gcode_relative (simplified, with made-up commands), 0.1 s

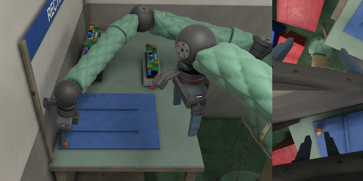R 945 -75 69, 16 -3 -99, -20 -98 0, 31. L 607 210 368, 0 0 -100, 0 -100 0, 110. Base. Camera 853 728 876, -17 -77 -61, -98 21 2

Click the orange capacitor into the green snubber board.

T1 G91 G1 X0.2 Y-1.5 Z0.1
